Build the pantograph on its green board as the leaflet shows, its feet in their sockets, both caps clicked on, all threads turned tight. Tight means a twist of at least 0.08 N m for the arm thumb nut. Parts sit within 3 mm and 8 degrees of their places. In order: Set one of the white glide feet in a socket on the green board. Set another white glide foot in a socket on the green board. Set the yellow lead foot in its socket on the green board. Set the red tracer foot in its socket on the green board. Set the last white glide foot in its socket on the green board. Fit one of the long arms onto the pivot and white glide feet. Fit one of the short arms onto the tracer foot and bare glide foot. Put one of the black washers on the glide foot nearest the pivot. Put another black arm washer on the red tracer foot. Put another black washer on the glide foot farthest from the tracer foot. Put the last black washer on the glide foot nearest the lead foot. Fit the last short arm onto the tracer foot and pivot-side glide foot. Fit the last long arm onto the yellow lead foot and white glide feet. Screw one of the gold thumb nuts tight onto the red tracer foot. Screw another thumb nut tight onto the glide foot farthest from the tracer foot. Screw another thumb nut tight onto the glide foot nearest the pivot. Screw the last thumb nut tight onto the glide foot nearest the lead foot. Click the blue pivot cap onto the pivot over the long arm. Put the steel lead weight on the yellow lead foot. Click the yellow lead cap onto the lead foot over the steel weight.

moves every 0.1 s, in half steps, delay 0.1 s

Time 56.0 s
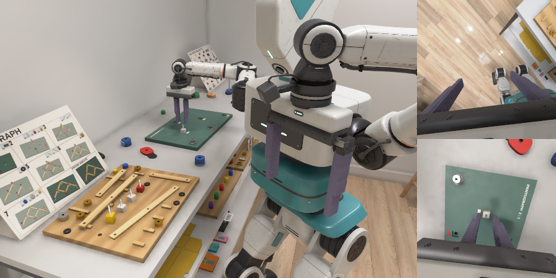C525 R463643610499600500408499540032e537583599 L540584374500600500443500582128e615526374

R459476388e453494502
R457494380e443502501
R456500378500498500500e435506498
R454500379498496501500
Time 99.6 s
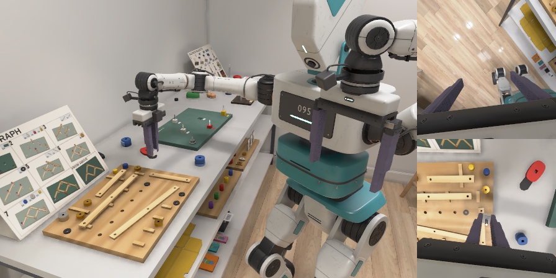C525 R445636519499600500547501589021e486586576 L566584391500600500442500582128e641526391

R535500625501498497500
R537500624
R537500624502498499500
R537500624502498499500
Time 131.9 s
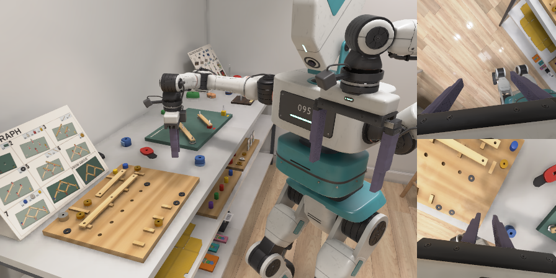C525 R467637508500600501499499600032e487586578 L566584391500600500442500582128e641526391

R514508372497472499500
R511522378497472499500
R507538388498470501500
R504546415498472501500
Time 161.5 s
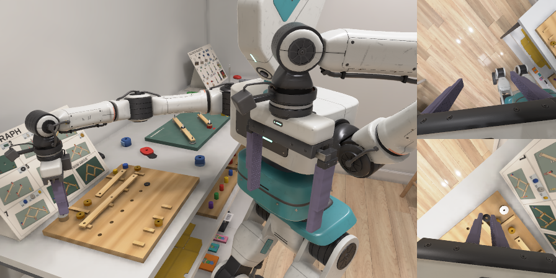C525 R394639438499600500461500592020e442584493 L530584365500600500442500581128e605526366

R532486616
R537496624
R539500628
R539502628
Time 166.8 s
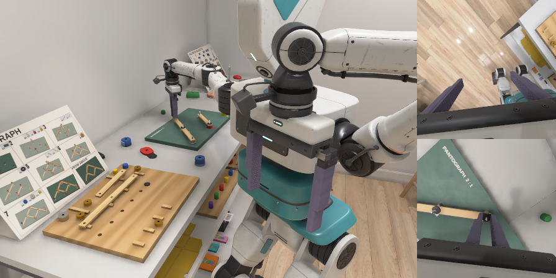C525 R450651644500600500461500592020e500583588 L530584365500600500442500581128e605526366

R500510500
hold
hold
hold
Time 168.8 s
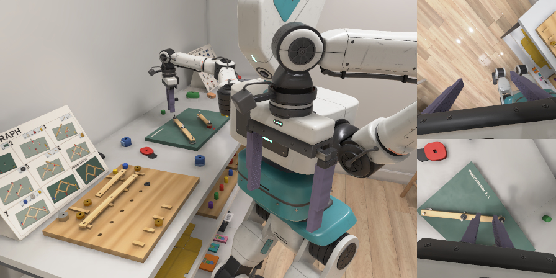C525 R449636624500600501466499594032e515578589 L530584365500600500442500581128e605526366

R492502369497506499500
R492502369497506499500
R491500367496506500500e496506500
R492500369496506500500e487508501
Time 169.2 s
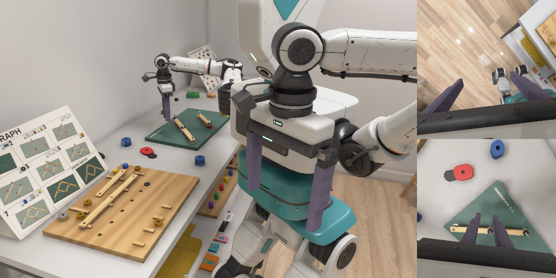C525 R447636596500600502470498595032e521579589 L530584365500600500442500581128e605526366

R491502367497506499500e473506502
R491502367497506499500
R492502369497506499500
R492500369497506499500
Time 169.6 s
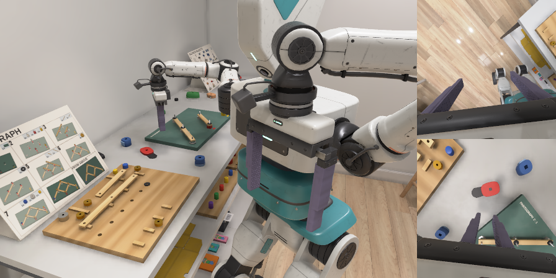C525 R445636568500600501474499597032e516579589 L530584365500600500442500581128e605525366

R492500369498506501500e423508491
R492500369498506501500
R490500370497506499500
R491502372497506499500
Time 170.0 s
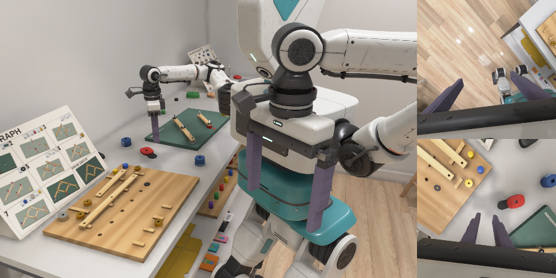C525 R443636539499600501479499598032e499580587 L530584365500600500442500581128e605526366

R491508372497506499500
R493516375498504501500
R492532385498506501500
R493542403498506501500
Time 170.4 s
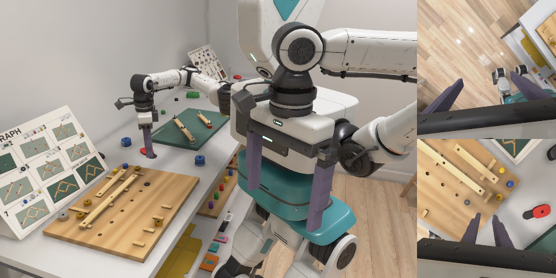C525 R441638511500600501483499598032e475582577 L530584365500600500442500581128e605526366

R496542436497504499500
R498532464
R499516487498502501500
hold
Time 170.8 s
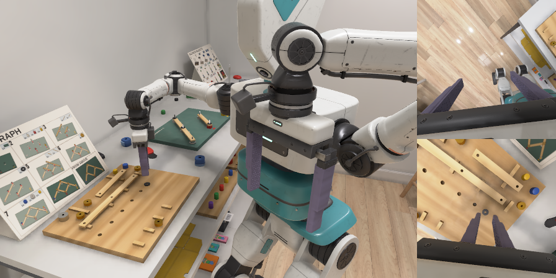C525 R440647496501600500486500599032e462585567 L530584365500600500442500581128e605526366

hold
R500500500
R500506500
R500520500
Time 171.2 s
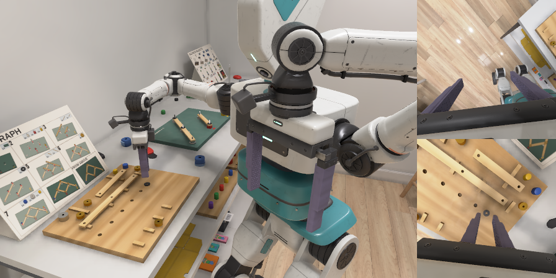C525 R440647495500600500486500599032e462586567 L530584365500600500442500581128e605526366

R498536501
R499544503
R501540502
R500530500
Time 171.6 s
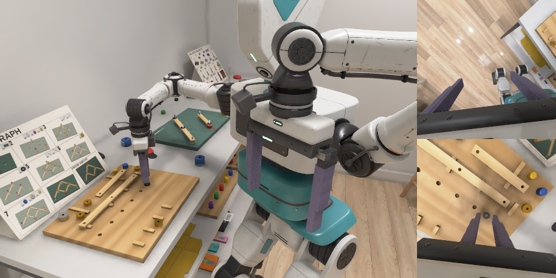C525 R440654496500600500486500599032e463586567 L530584365500600500442500581128e605526366

R500518500
R500508500
R500502500
R500500500500500500468
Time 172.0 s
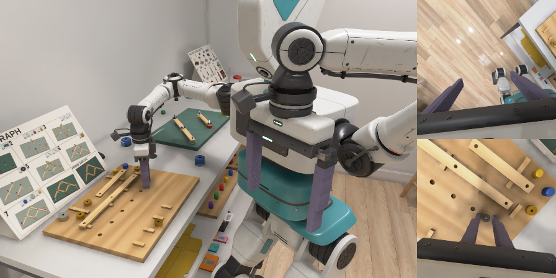C525 R440658496500600500486500599032e463587567 L530584365500600500442500581128e605526366

hold
hold
hold
hold
hold
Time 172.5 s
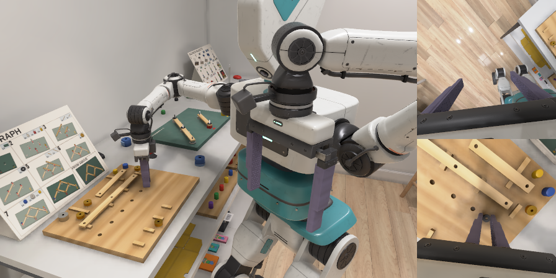C525 R440658496500600500486500599020e463587567 L530584365500600500442500581128e605526366

hold
R500492500
R500482500
R500466500
R500454500
R500458500
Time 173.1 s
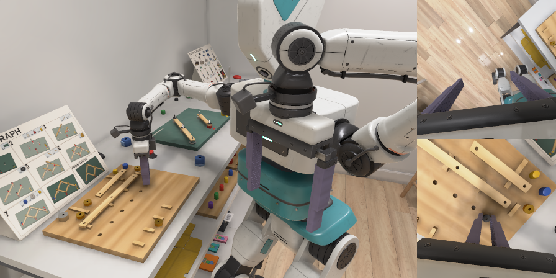C525 R440654496500600500486500599020e463586567 L530584365500600500442500581128e605526366

R500468500
R500482500
hold
hold
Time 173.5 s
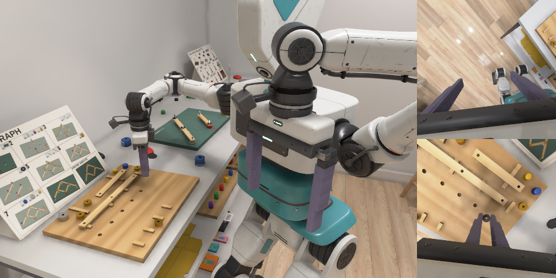C525 R440647496500600500486500599020e463586567 L530584365500600500442500581128e605526366

R501474506
R506448519
R517448557
R527464595
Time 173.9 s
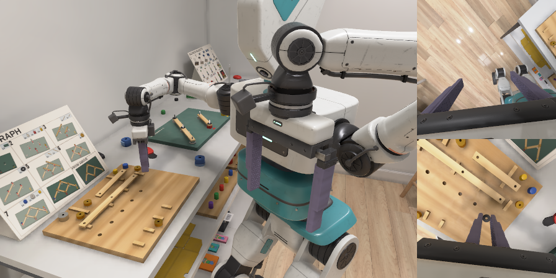C525 R441641497500600500486500599020e464585568 L530584365500600500442500581128e605526366

R533482615e613484576
R534494619
R534500619
R535500621
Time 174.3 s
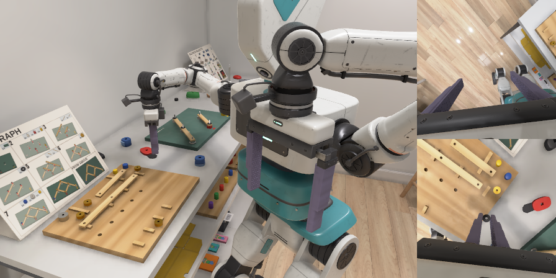C525 R447636521500600499486501599020e488581584 L530584365500600500442500581128e605526366

R534500619e627500524
R534500619e617508511
R535500621e609510502
R535500621
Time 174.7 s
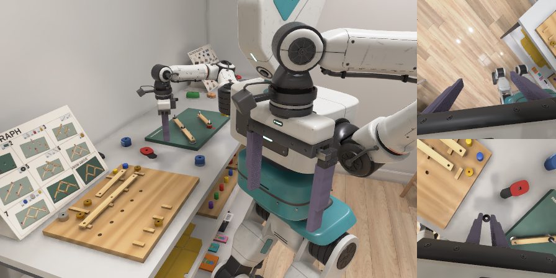C525 R455636547500600499486501599020e516580589 L530584365500600500442500581128e605526366

R535500621
R533500622e566506487
R533500622e555506487
R532500620e536520491
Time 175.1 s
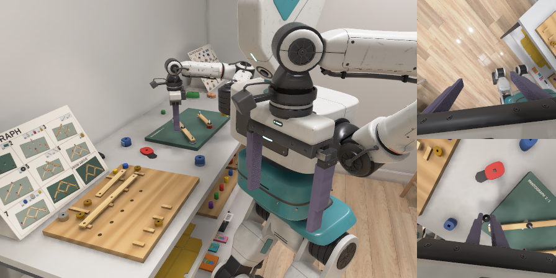C525 R462636574500600499486501599020e535582587 L530584365500600500442500581128e605526366

R532498620e513556495
R532500620e502564496
R533502622e495536499
R534502619e497490502
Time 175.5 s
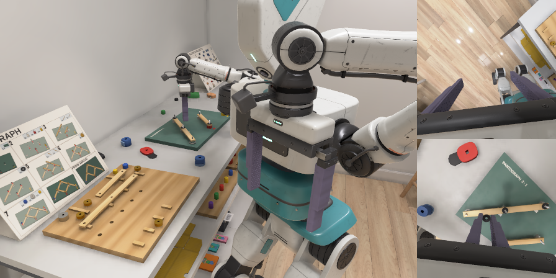C525 R470636600500600499486501599020e540591585 L530584365500600500442500581128e605526366

R532498620e496458505
R531498623e483462507
R531502623e470480508
R529508619
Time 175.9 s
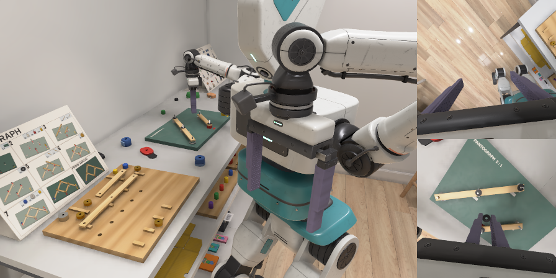C525 R478637626500600498486502599020e538587586 L530584365500600500442500581128e605526366

R524520611
R521530601
R515532574
R507528544
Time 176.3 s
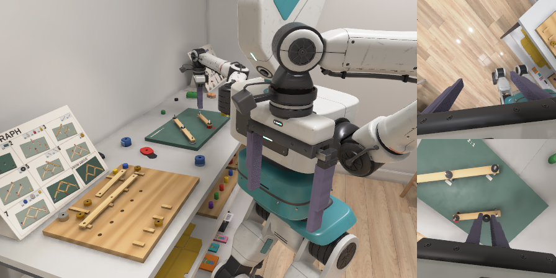C525 R485641650500600498486502599020e526584589 L530584365500600500442500581128e605526365

R501516522
hold
hold
R497500499
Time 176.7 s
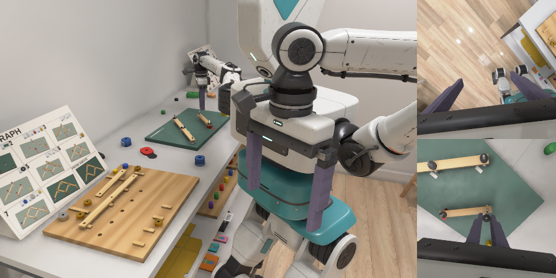C525 R486645656500600500486500599020e520584589 L530584365500600500442500581128e605525365

hold
R495502499
R490504499
R488506500
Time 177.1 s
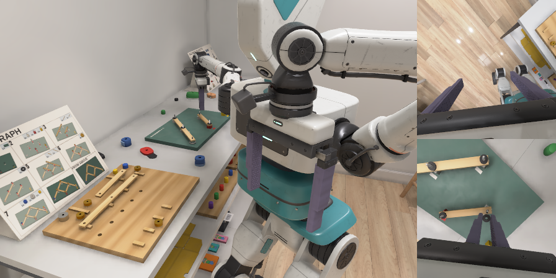C525 R485645656500600500486500599020e520584589 L530584365500600500442500581128e605525366

R490506499
R490504499
R490504499
R493506500
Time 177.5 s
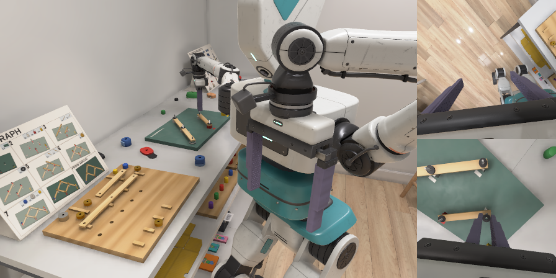C525 R483646656500600500486500599020e518584589 L530584365500600500442500581128e605525366

R497508499
R500510500
R500510500
R500510500
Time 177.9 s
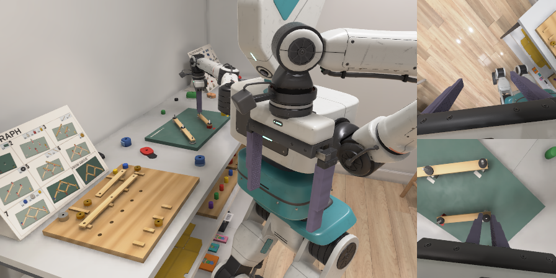C525 R483648656500600500486500599020e518585589 L530584365500600500442500581128e605525366

R500512500
R500512500
R500510500
R500510500
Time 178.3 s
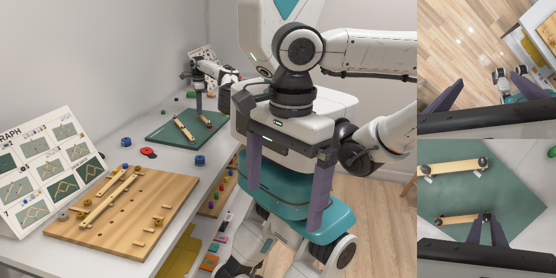C525 R482651656500600500486500599020e518587589 L530584365500600500442500581128e605525366

R500512500
R500512500
R500508500
hold
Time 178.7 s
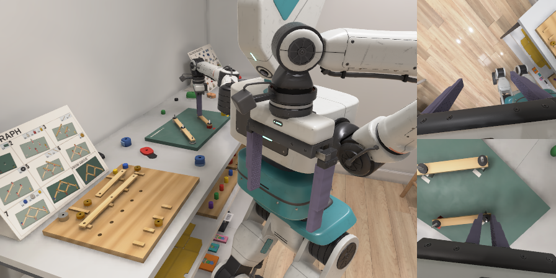C525 R483653656500600500486500599020e518588589 L530584365500600500442500581128e605525366

hold
R498502501500500500512
hold
hold
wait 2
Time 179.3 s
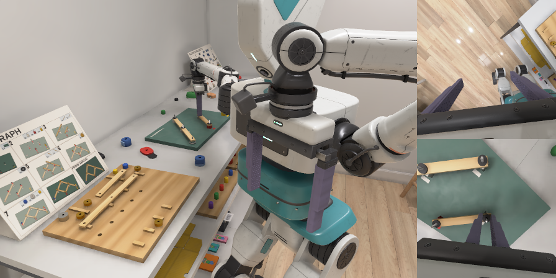C525 R482653656500600500486500599025e517588589 L530584365500600500442500581128e605525365

R500502500
R500488500
R500464500
R495438487500494500500
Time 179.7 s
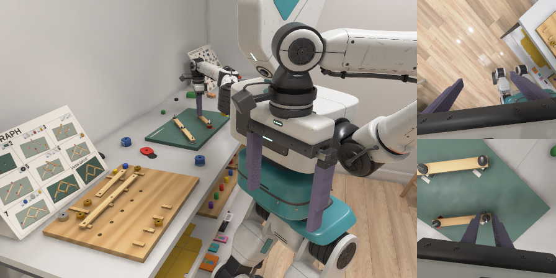C525 R482652656500600500486500599032e518587589 L530584365500600500442500581128e605525366

R484420463500484500500e532476500
R469432435500478500500e548488496
R457468409500478500500
R452492392498478501500
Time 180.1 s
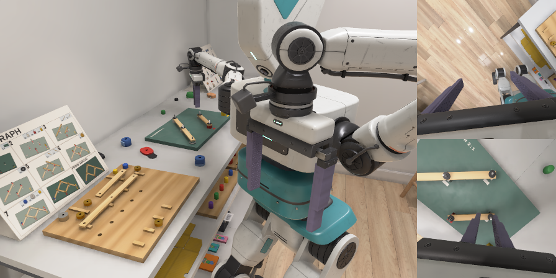C525 R479637648500600501476499597032e524582589 L530584365500600500442500581128e605525365

R447500383497478499500
R446502381497480499500
R446502381496480500500e507498500
R446502381496478500500e497494499
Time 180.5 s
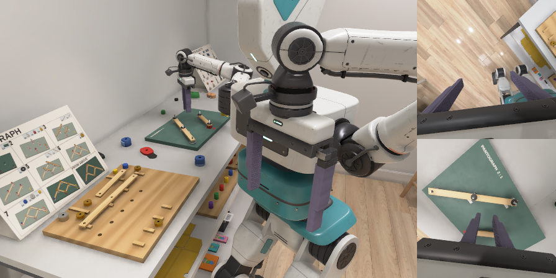C525 R467636624500600502461499592032e532584588 L530584365500600500442500581128e605526366

R445502379498478501500e481498504
R443502380498480501500e471504505
R444500382496480500500e462494506
R444500382496478500500e452474504
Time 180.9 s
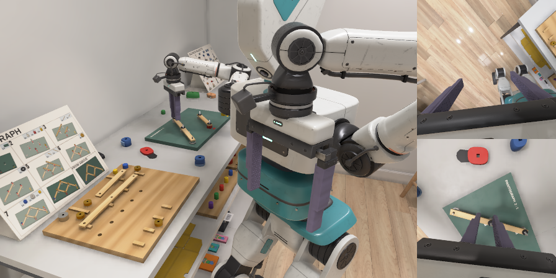C525 R456636598500600502447499585032e529584588 L530584365500600500442500581128e605526366

R445502379497478499500e445478504
R445502379498480501500e432494502
R444500382498480501500e418502498
R445500384498478501500e410500492
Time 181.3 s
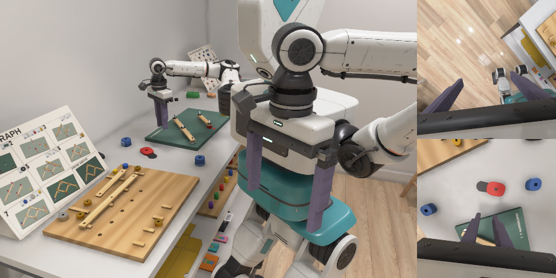C525 R444637572500600501434499575032e516580589 L530584365500600500442500581128e605526366

R445500384498478501500e404506486
R447500383498480501500
R445500384498480501500
R447502383499478498500
